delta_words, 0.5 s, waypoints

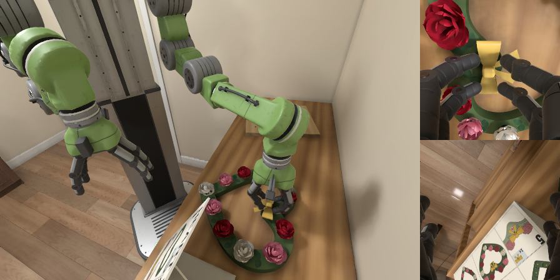R -243 308 307, 1 100 -1, 98 -1 18, 126, tips 18 -74 147, 18 74 147, -18 74 147, -18 -74 147. L 122 453 323, 0 100 0, -92 0 38, 20, tips 18 18 146, 18 -19 146, -18 -17 147, -18 17 146. Base. Camera 512, -5 58 81, 100 8 0

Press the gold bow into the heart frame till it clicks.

R right 0 L right 1 down 4 near 1 close 15t500492500i500508500m500509500r500491500 B500500500
